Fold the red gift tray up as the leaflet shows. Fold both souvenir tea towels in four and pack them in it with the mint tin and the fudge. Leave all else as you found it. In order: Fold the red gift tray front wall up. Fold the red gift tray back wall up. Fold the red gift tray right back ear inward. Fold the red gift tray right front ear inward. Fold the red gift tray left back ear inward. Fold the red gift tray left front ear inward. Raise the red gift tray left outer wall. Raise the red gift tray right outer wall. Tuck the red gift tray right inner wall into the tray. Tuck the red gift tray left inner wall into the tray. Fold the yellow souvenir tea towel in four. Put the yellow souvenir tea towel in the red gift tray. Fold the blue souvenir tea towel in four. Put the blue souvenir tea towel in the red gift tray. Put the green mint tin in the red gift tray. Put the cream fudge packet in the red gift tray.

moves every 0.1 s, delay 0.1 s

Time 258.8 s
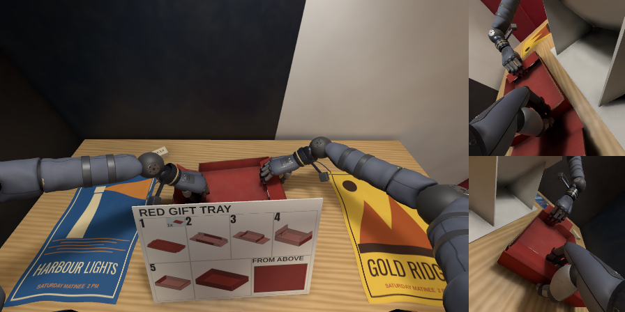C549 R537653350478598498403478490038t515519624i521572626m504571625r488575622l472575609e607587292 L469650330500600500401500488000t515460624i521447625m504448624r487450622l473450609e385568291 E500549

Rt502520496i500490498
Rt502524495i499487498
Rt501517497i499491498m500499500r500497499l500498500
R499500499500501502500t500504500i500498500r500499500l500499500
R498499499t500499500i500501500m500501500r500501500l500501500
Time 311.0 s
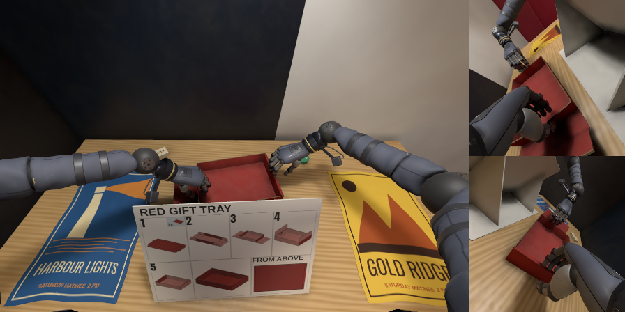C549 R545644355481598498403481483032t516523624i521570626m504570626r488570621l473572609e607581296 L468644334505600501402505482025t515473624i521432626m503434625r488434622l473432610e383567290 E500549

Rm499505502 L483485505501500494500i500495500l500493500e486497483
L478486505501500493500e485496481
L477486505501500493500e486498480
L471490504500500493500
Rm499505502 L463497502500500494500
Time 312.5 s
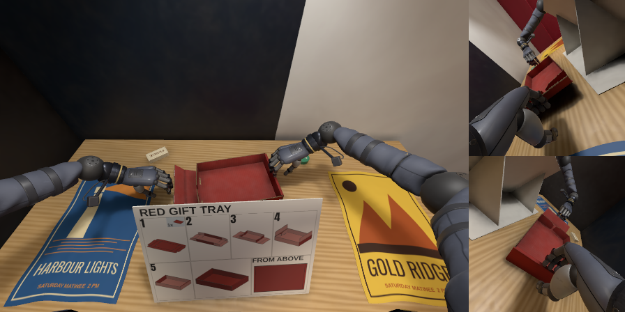C549 R545644355481598498403481483032t516523624i521570626m504570625r488570621l473572609e607581296 L435647336526597505405526482043t515482624i521424625m503424625r488424621l473422610e371571269 E500549

hold
hold
L500501502
L501501503
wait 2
Rm499503503
hold
L502501501
L508500503
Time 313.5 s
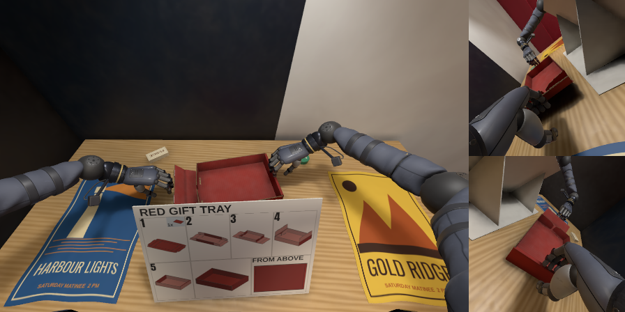C549 R545644355481598498403481483032t516523624i521570626m504570625r488570621l473572609e607581296 L435647336525597505405526482043t515482624i521424625m503424625r488424621l473422610e371571270 E500549

L514499504
L517497504m501500500
L517496504
L516495504m501499501
L515493504
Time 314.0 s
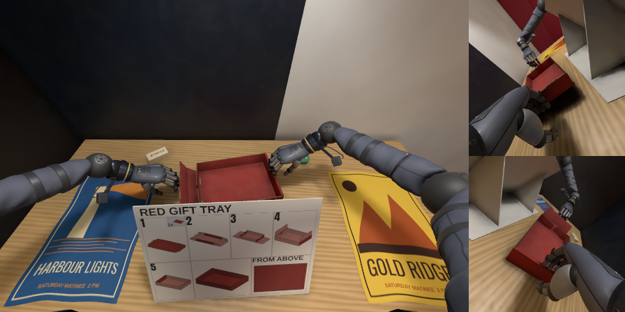C549 R545644355481598498403481483032t516523624i521570626m504570625r488570621l473572609e607581296 L442646337525597505405526482043t515482624i521424625m504425625r488424621l473422610e372572272 E500549

L515491504
L515491505
L516493504
Rm499504502 L516494504
L516495504m499499500e504496509
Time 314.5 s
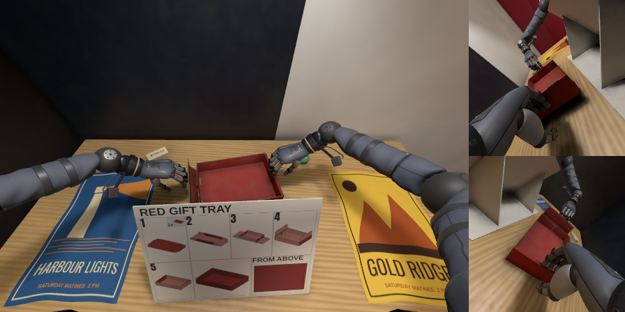C549 R545644355481598498403481483032t516523624i521570626m504570625r488570621l473572609e608581296 L450641339525597505405526482043t515482624i521424625m505425626r488424621l473422610e374571276 E500549

L516497504
L516497505
L515498504m500498500
L514499504
L513501503
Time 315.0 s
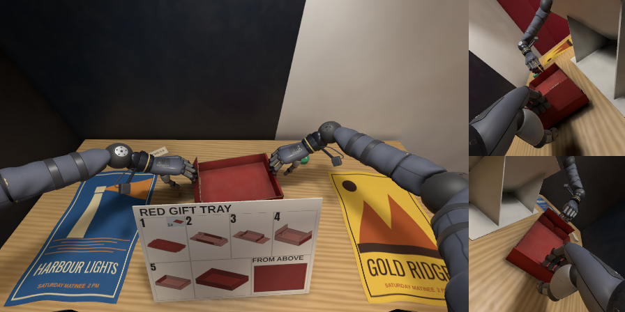C549 R545644355481598498403481483032t516523624i521570626m504570625r488570621l473572609e608581296 L458639340525597505405526482042t515482624i521424625m504425625r488424621l473422610e377570280 E500549

Rm500504503 L513501504m500497500
L513502504
L512503504
L511503503
L511504503
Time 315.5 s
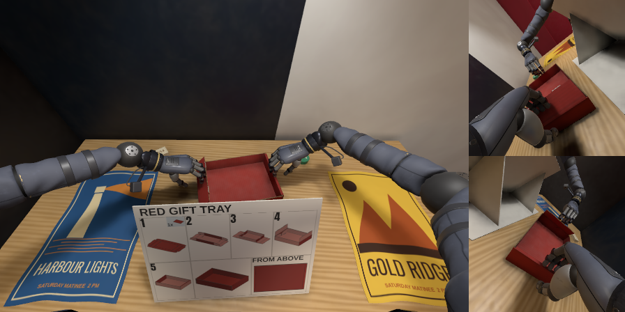C549 R545644355481598498403481483032t516523624i521570626m504570625r488570621l473572609e608581296 L466639342525597505405526482042t515482624i521426625m504424625r488424621l473422610e380571285 E500549

L510505503
L509506503i501497500e506499508
L508507503i501496500e505500506
L507507503
L506507502i500496501
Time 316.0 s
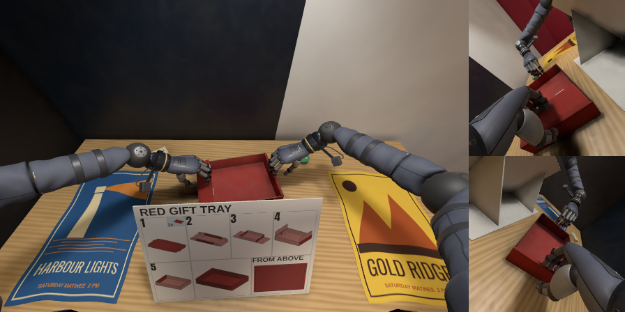C549 R545644355481598498403481483032t516523624i521570626m504570625r488570621l473572609e608581296 L470641343526597505405526482042t515482624i521426625m504424625r488424621l473422610e382572288 E500549

Li500496501
L501503501
hold
Lm500501500
L501503501500500501500
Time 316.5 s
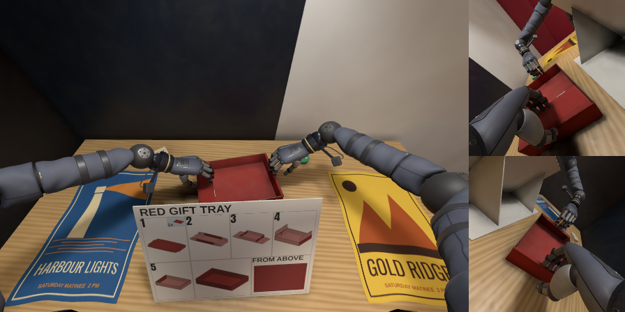C549 R545644355481598498403481483032t516523624i521570626m504570625r488570621l473572609e608581296 L471642343526597505405526482044t515482624i521424626m504423625r488424621l473422610e383573289 E500549

Rm499504502 L503505501500500503500i499498500
L504507502499500504500m500501500
L503508502499500503500
L501508502499500503500i500499500
L500508501499500503500t500500501l500499500
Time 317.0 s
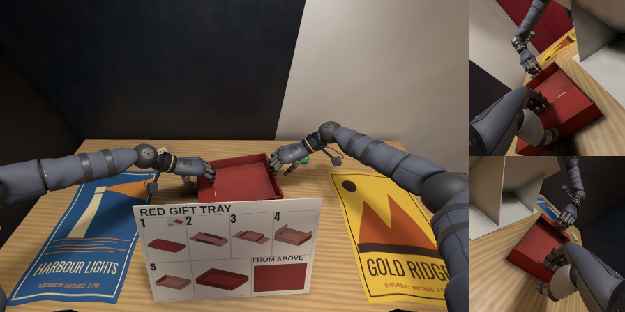C549 R545644355481598498403481483032t516523624i521570626m504570625r488570621l473572609e607581296 L472644343522598504404522482045t515483624i520422626m504425625r488424621l473422610e385572291 E500549

L501508501499500505500t500495500i500503500m500500501r499504500l500504500
L503507502498500511500t501490499i500505499m500502500
L504506502497500514500t501487498i500507499m500503500
Rm499504503 L503506502497500513500t501491499i500503500m500502500e517477521
L502505502498500510500t500494499i500499500m500501500e514482516
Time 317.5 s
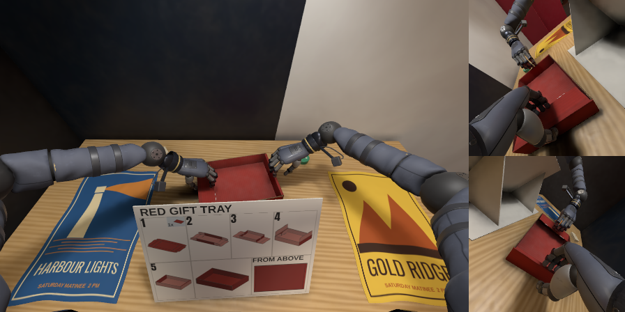C549 R545644355481598498403481483032t516523624i521570626m504570625r488570621l473572609e608581296 L473647343508600502402508482040t515481624i521426625m504425625r487428621l473426610e389567297 E500549

Re499498502 L501504502499500506500t500497499e508492508
Lt500498500i500497500m500499500
Rm500504503 Lt500499500
Li500498500
L501503502499500502500t501493499i500502500m500501500
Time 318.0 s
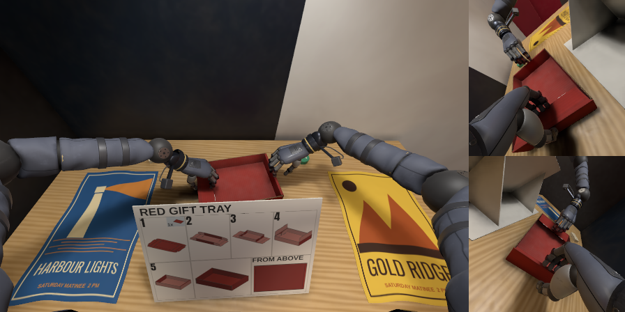C549 R545644355481598498403481483032t516523624i521570626m504570625r488570621l473572609e608580296 L473648343498600500402498482042t515482624i521425625m504425624r487428621l473426610e393562301 E500549

L501505501498500507500t502480496i500509499m500504500
L501508501497500512500t503465490i500517497m500508499
L501509501497500514500t504460485i500519495m500510498
L502508502497500513500
Rm500507503 L503509502498500512500t504464485i499517495m500510498r500506500l499506500
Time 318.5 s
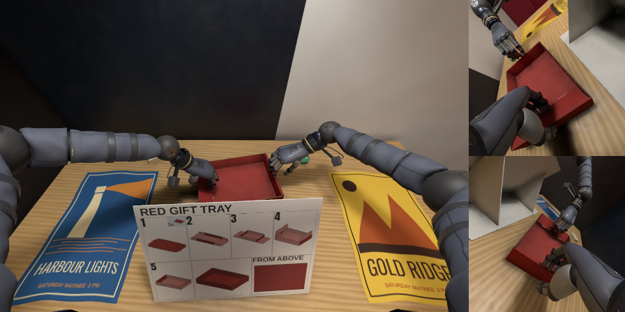C549 R545644356481598498403481483031t516523624i521570626m504568625r488570621l473572609e608580296 L472649343484599497403484482025t515473623i521433624m504431624r487428621l473426610e399558306 E500549

L503509501498500511500t504468487i499515496r500507500l499507500
Rm500510504 L502509501498500510500t503473489i499515495m500508498r500507500l500507500
Rm500511504 L500510501498500509500t503475490i500511497m501506499e517496509
Lt502479493i500506499m501503500e512497506
Rm500511504 Lt502486496i500502500m501500501
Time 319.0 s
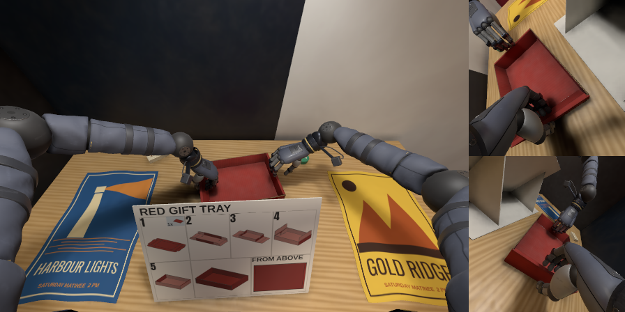C549 R545644356481598498403481483031t516523624i521570626m504567625r488570621l473572609e607580297 L471650344467594495408466482016t515469623i520439623m504437623r487435621l473434610e407553311 E500549

Rm500511503 L497510500t501491498i500499501m500498501
Lt500495499i500497501m500497501
L497509500t500493498i500498501m500498501
Rm499511504 L498508500499500500500t501487496i500503499m500502500
R499507499m499511504 L498507500499500499500i500505499
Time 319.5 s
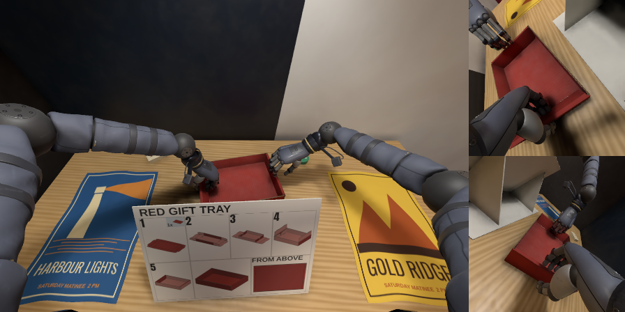C549 R545645356481598498403481483031t516523624i521570626m504569624r488570621l473572609e607580296 L471651343465594494408465482021t516471623i521435624m504434624r487436621l473434610e409554311 E500549

L498508500500500498500t501485496i500506499m500505500r500501500l500501500
R499506499 L499508500500500497500
R499506500m500512505 L499509500499500497500
R500504501m500501501 L499510500499500498500t501484496m500502500
Rm501492498 L498510500500500498500
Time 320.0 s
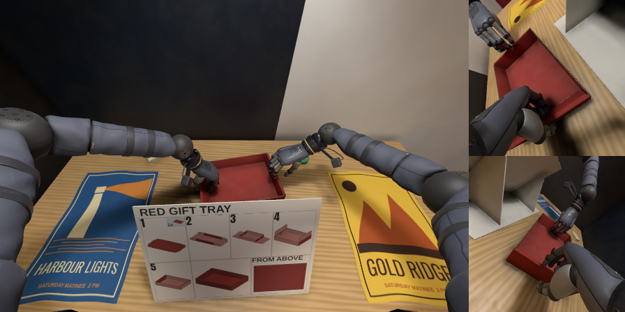C549 R545646355482598497403482483037t516523624i521571626m503579628r488570621l473572609e607581296 L472652343470595495406470482019t515472624i521438624m504436624r487437621l473435610e407555310 E500549

R502500501m501491497 L499510500500500498500
Ri500498499m500494497 L499510500499500498500t502482495i500502500
R501500502 L499510500499500498500
Ri500497499m500497499
hold
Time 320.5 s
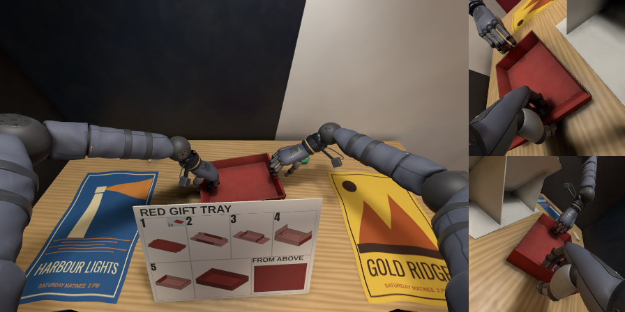C549 R546646355483598497403482483033t516523624i521571625m504571625r488570621l473572609e608581296 L473653344475597496405474482021t516473624i521438624m504436624r487437621l473435610e405557309 E500549

hold
L499507499500500499500t502477493i500505499m500503500
Ri499497500m500497499 L498506499500500496500t504465485i500511496m500506498
L497505499500500494500t504461482i499514495m500508497
L496505499501500493500t505460481i499517494m500510496r500502500l500502500
Rm500497499 L496506499501500492500t504462482i499518493m500512495
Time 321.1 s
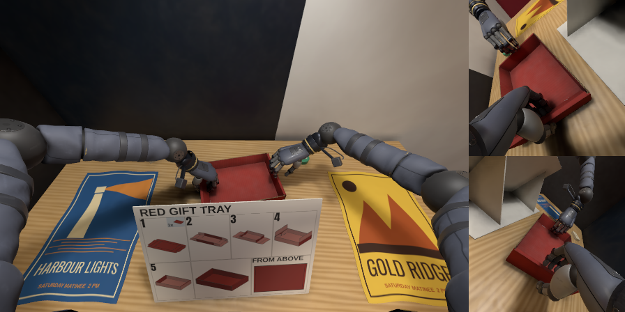C549 R546645355483598497403482483032t516523624i521570625m504570625r488570621l473572609e608580296 L472653343480598496404480482019t516470623i521437624m504435624r487437621l473435610e402559307 E500549

L496506499501500492500t505464483i500519493m501513495r501505498
L496506499501500491500r501506498
Ri501498499m500498500 L497506499501500491500t505467484
L497507498501500492500
L498507498501500494500t504468485i499520492m500512495
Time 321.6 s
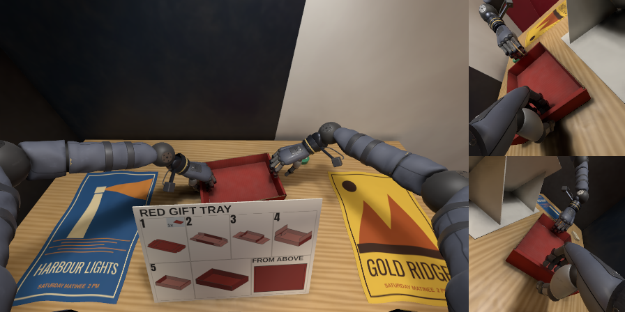C549 R546645355483598497403482483031t516523624i521569625m504569625r488570621l473572609e608580296 L471653343496600500402496482014t516466622i521437624m505436624r487438621l473437610e394565301 E500549

L499506499
Ri500499500 Lt504471486
Rm500499500
Ri500500501 Lt504474488i500519492r500505498
hold
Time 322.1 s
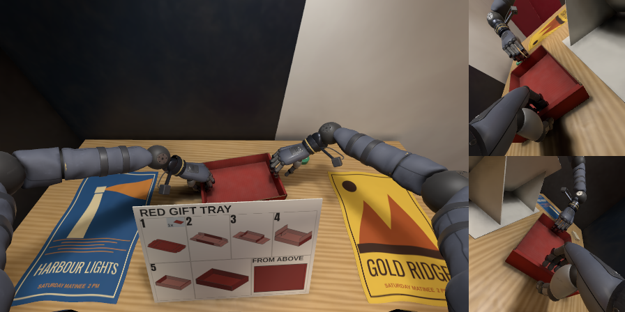C549 R546646355483598497403482483030t516523624i521568625m504568625r488570621l473572609e608580296 L471654343501600501402502482006t516461621i520439624m505439624r488439621l473437610e392568298 E500549

Ri500502500m500501500 Lt504476489i499520492m500511496l499503500
Rm500502500 L500504499
Lt503478490i499517493m500510496
L501505500499499503500t503483493i502513495m500508496r501503500
L503506501498499508500t503487496i503512496m501507497r501502500
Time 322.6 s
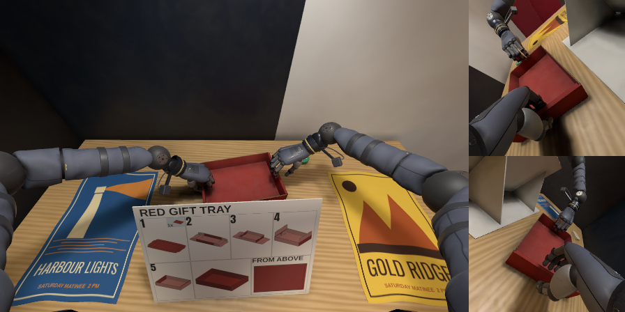C549 R546646355483598497403482483032t516523624i521570625m504570625r488570621l473572609e608580296 L471654343502600501402502482003t515459621i517441624m504441624r487441620l472440610e392568298 E500549

L504506501497500510500t503489497m501506497e518486517
L504507500497500511500t502490497i500510496m501505498
L504506500498500511500i500507497m500503499
L503506500498500511500i500505498m500501500
L503506500498500510500i500503499m500499501r500499501
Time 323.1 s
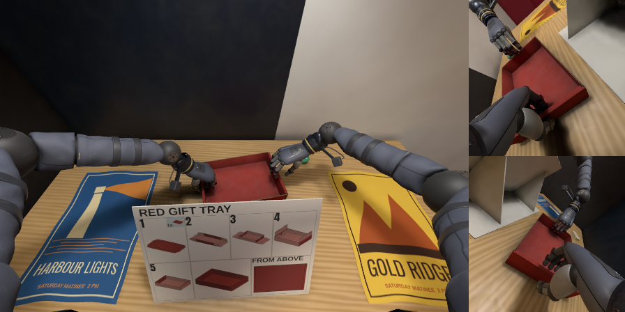C549 R546645355483598497403482483032t516523624i521570625m504570625r488570621l473572609e608580296 L472654343483599497403483482005t516464623i521445622m505444622r488442620l472440610e402559307 E500549

L504506500498500510500
L503505500498500507500t501487495i500502499
Lt501486496i500505499m500502500r500501500l500502500
Li500504499
L500503499500500500500
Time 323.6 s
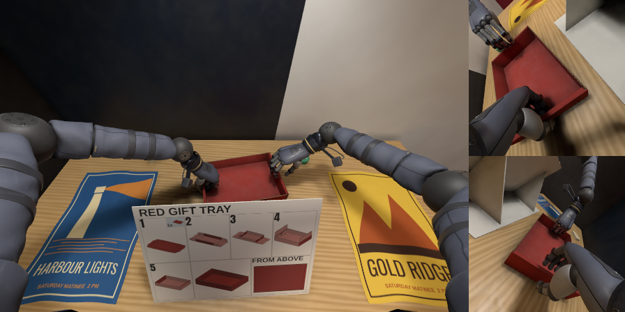C549 R546645355483598497403482483032t516523624i521570625m504570625r488570621l473572609e607580296 L473655343472596495406471482006t516464623i521444623m505443623r488442621l472441610e407557310 E500549

Li499505499m500503499r500501500
Lt501485495l500501500
Lt501488496i500504499
L500502500t500495499i500501500m500501500
L500500500t500501500i501499500m500499500r500499500l500499500
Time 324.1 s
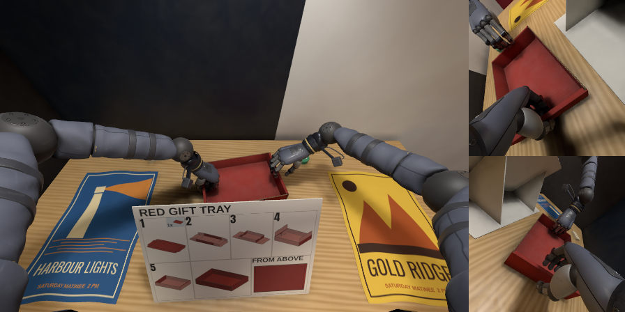C549 R546645355483598497403482483032t516523624i521570625m504570625r488570621l473572609e608580296 L473655343472596495406471482005t516465624i521444623m505444623r488443621l472442610e407557310 E500549

L500499499t500502500i500498500m500497500r500497500l500497500
L500496499t500503500i500496500m500496500r500495500l500495500
L499490500500500498500t500503500i500496500m500495500r500495500l500495500
L499484500501500495500t500508500i500490501m500491501r500490500l500491500
L499482500501500494500m500492501l500491500e487492493
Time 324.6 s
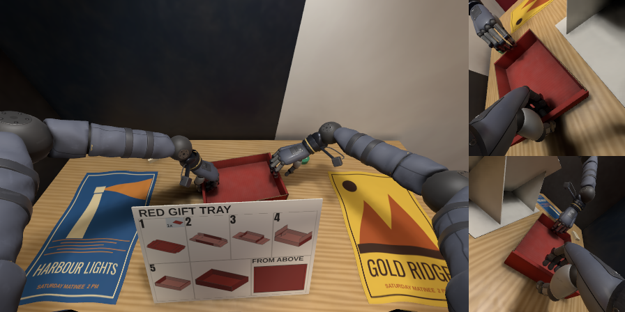C549 R546645355483598497403482483032t516523624i521570625m504570625r488570621l473572609e607580295 L473652343474596495405473482014t516469624i521440623m505439624r488438621l472437610e406556309 E500549

L499482500501500494500i500493501m500493501l500491500
L498484500501500493500i500497501r499497501l500495500
L496487499502500490500t500501500
L494488499502500489500i500499501
L494489498502500488500
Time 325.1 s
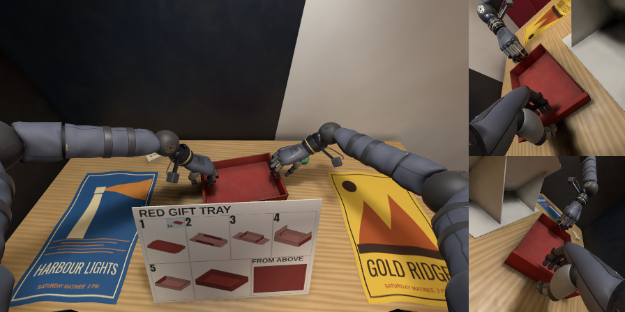C549 R546646355483598497403482483032t516523624i521570625m504570625r488570621l473572609e607580295 L472644343488599498402488482029t515475624i521431625m505430625r487430622l472427610e397555304 E500549

L492494498502500487500
L490500497502500487500
L488503497502500487500
L488503498502500487500
L492503499502500491500
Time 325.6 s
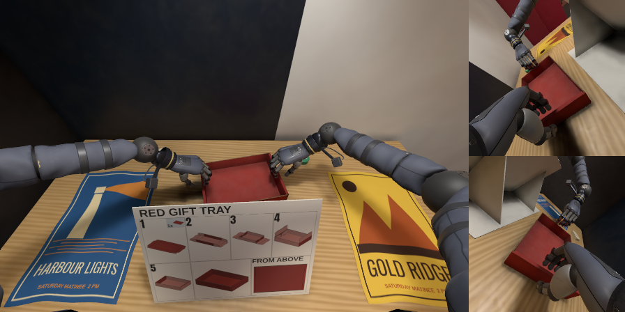C549 R546646355483598497403482483032t516523624i521570625m504570625r488570621l473572609e608581295 L467642342514599502403514482030t515476624i521430626m505430625r487430622l472427610e383566290 E500549

hold
hold
hold
L500500500
hold
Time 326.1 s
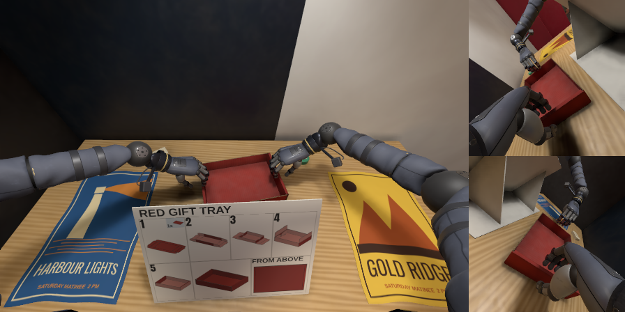C549 R546646355483598497403482483032t516523624i521570625m504570625r488570621l473572609e607580295 L467643342517598503403518482030t515476624i521430626m505430625r487430622l472427610e382568289 E500549

L499499499
L499499498
hold
hold
L499503500
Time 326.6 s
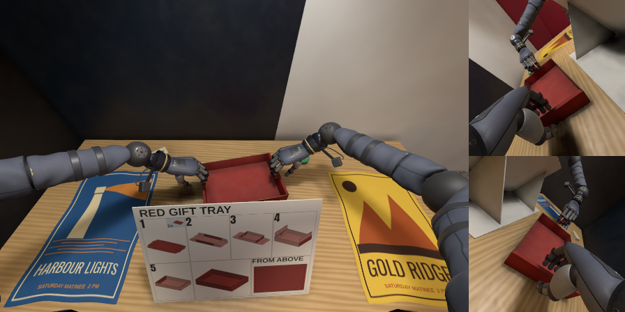C549 R546646355483598497403482483032t516523624i521570625m504570625r488570621l473572609e607580295 L467642341517598503403518482030t515476624i521430626m505430625r487430622l472427610e382568288 E500549

L499506500
L499506500
L500504500
L500504500
L500505500
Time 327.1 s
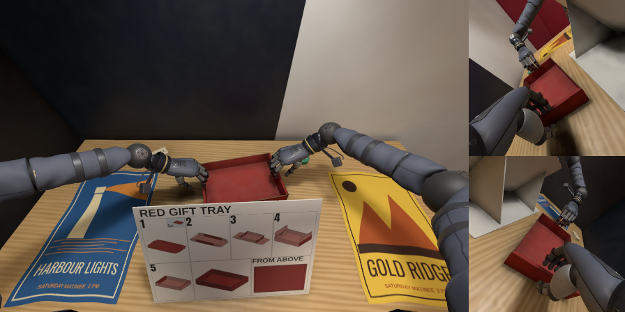C549 R546646355483598497403482483032t516523624i521570625m504570625r488570621l473572609e607581296 L466644342518598503403518482030t515476624i521431625m505430625r487430622l472427610e382569288 E500549

L499507499i500499500
L499508499
L499510500
L499511500
L498512499i500499500
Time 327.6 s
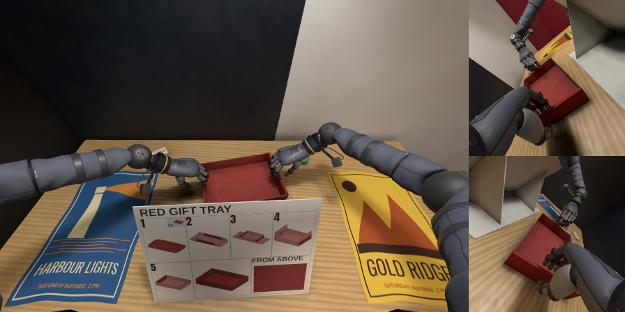C549 R546646355483598497403482483032t516523624i521570625m504570625r488570621l473572609e607581296 L467645342519598504404519482030t515476624i521431625m505430625r487430622l472427610e382570289 E500549

L498513499i500499501m499500501
L498513499
Li500499501
Li500498501
hold
R500499502t499496500i500504500m500505500r500505500l500505500 L498511500t500506500i500493501m499494501r500495500l500495500
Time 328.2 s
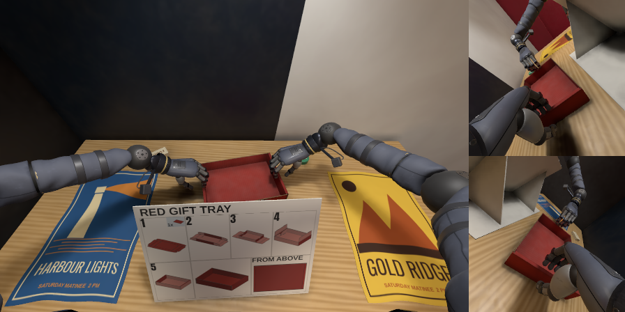C549 R546646355483598497403482483032t516523624i521570625m504570625r488570621l473572609e607581296 L467645342519598504404520482030t515476624i521431625m504431625r487430622l472427610e382571289 E500549

R499491502t499488500i500512500m500512500r500512500l500512500 L498501500t500513500i500484500m499485501r500488500l500488500e500493503
R498482502 L498489501i500481500m499483501e498485503
R498478501t500492500 L500476502i500487500m500484500
R498475499500501500500r500503500 L500469502500499501500i500499500m501498500
R497469498500507501500 L498465504500497500500i500504500m501503500
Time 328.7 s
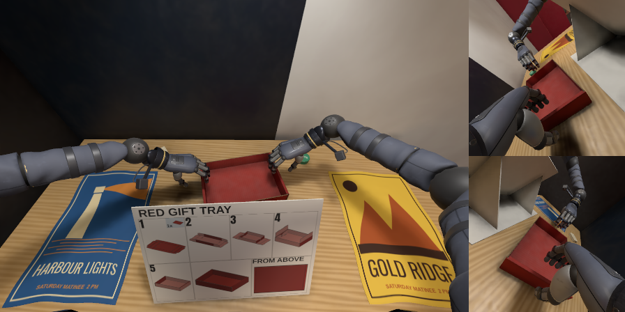C549 R545637355483598497403483483055t515512625i521581625m504582625r488582621l473584610e609577295 L466638342518598503403518482060t515488624i521413625m503413625r487418622l472416610e381565288 E500549

R496464499500513501500 L496463508500494499500i500505500m501506500
R496462500500516501500e520481486 L495462510500493499500m500503500e494479493
R496462499500517502500e519480486 L495461509500493499500e494479494
R496461499500517502500e517481486 L495461509501493498500e494481493
R496462499500517502500e515481487 L495463508501492498500
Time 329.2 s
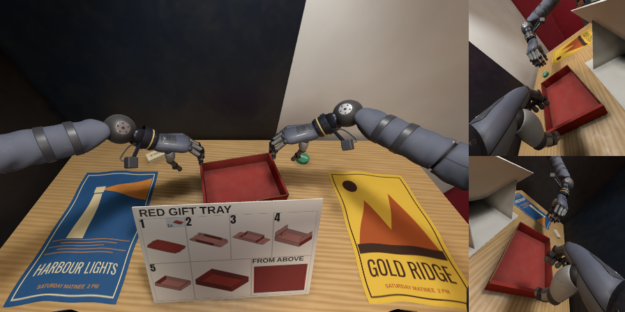C549 R543618355481598502402480508055t515512625i521582625m504582625r488582621l473584609e618569290 L464617346519598506406520471056t515489624i521418625m504418626r487418622l473416610e378556285 E500549

R497469499500517502500 L497469506501490498500
R498477499501516502500 L499476504501488499500
R498479499501516502500 L500479503501486499500
R498479499501516502500 L500480501501486498500
R498480499501516502500 L500480501501486498500
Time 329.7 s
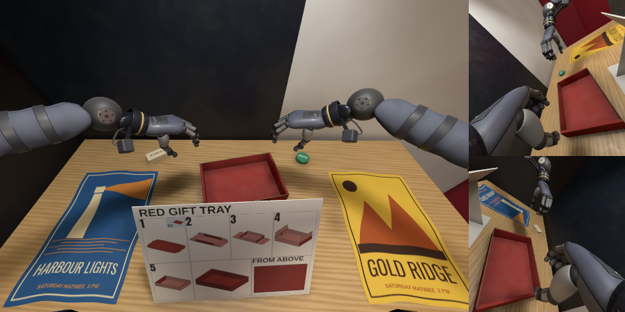C549 R541602354479597511411477540056t515512625i521582625m504582625r488582621l473584609e625559282 L463602349520597513417524450056t515489624i521418625m504418626r487418622l473416610e375545280 E500549

R497480499501515502500 L500480501501486498500
R497479499501515503500 L500479501501486498500
R498480499501516503500 L500479501501486498500e499486494
R498480499501516502500 L501480502501486498500e498489495
R497480499501516502500 L501480502502486498500e499494497
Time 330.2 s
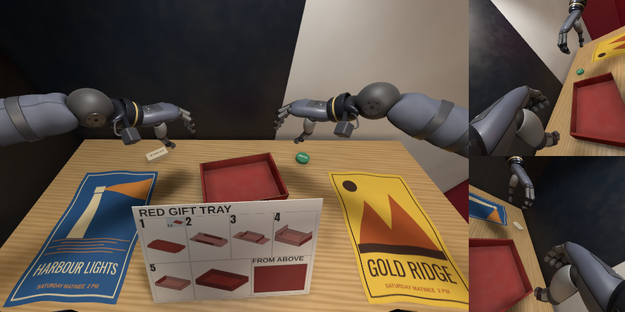C549 R540592354479596518426472561056t515512625i521582625m504582625r488582621l473584609e628555279 L463591350519596519431527433056t515489624i521418625m504418626r487418622l473416610e374539277 E500549

R497481498501516502500 L500481501502486498500e499496497
R497483496502516501500 L500483500502486498500e501496499
R497484496502516501500 L500484499502486499500
R497484496502516501500 L501484499502486499500
R497484496502516501500 L501484499502486499500
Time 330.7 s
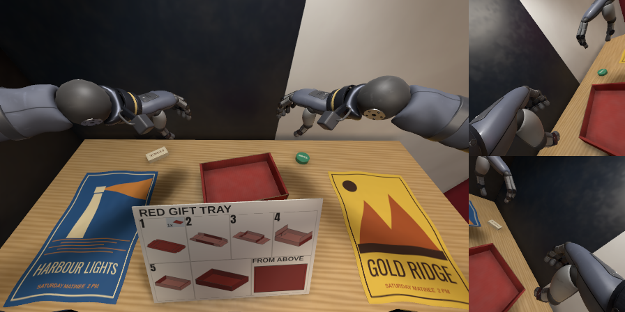C549 R539582353483595527448468579056t515512625i521582625m504582625r488582621l473584609e628551278 L463582351516595528451532419056t515489624i521418625m504418626r487418622l473416610e374537276 E500549

R497484496502516501500 L501484500502486499500
R497484496502516501500e494492510 L501484500502486499500
R497484496502515501500e493490511 L501484499502486499500
R497484496502515501500e491490513 L501484499502486499500
R497485496502515501500 L500485499502487499500
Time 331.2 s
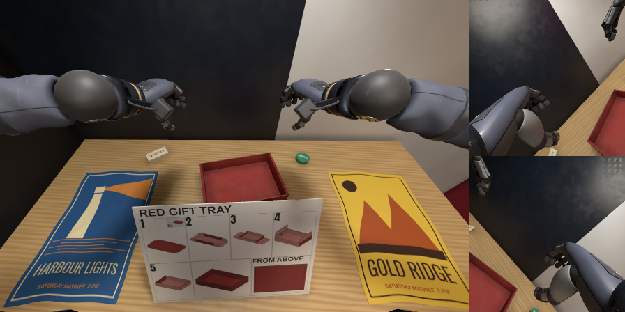C549 R538573351490593535473464589056t515512625i521582625m504582625r488582621l473584609e625548283 L463573351510593535475536410056t515489624i521418625m504418626r487418622l473416610e377533280 E500549

R498491497501510501500 L500491500502492500500
R499497499 L500497500
R500500500500500500500
hold
hold
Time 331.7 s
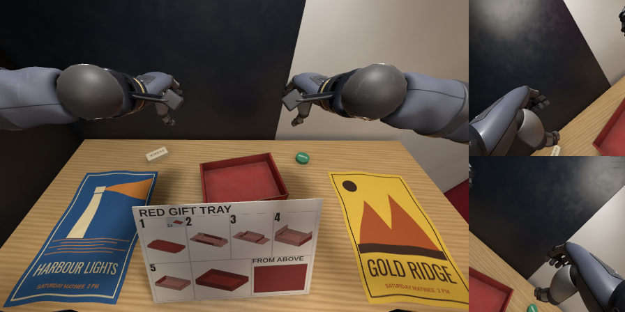C549 R537570351493593537484462591056t515512625i521582625m504582625r488582621l473584609e622545287 L463570351506592537484538409056t515489624i521418625m504418626r487418622l473416610e379531282 E500549

hold
hold
L501501500
hold
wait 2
B497500500
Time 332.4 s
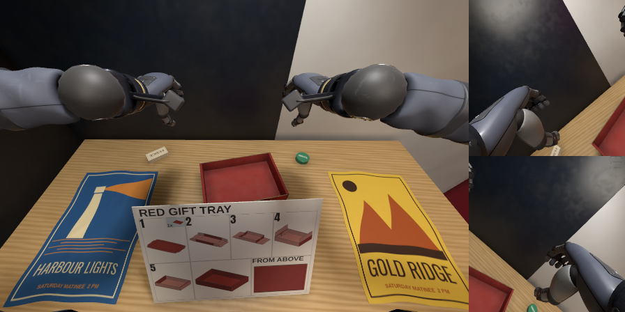C549 R537570351493593537484462591056t515512625i521582625m504582625r488582621l473584609e622545287 L463570351506593537484538409056t515489624i521418625m504418626r487418622l473416610e380531282 E500549

B487500500
L500499499 B473500500
L500497496500500500500 B459500500
L500496493 B449500500
B442500500
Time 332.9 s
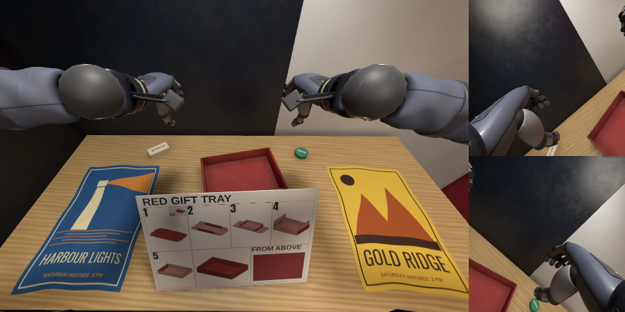C550 R537571350493593536484463592055t515512625i521582625m504582625r488582621l473584609e622545285 L463570351506593536484537408056t515489624i521418625m504418626r487418622l473416610e380530281 E500549

B440500500
B441500500
B445500500
B453500500
B464500500
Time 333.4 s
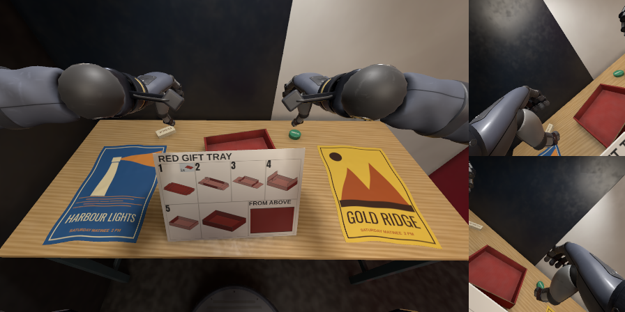C549 R537570351493593537484462591055t515512625i521582625m504582625r488582621l473584609e622545287 L463570351506593537484538409056t515489624i521418625m504418626r487418622l473416610e380531283 E500549

B478500500
B491500500
hold
hold
hold
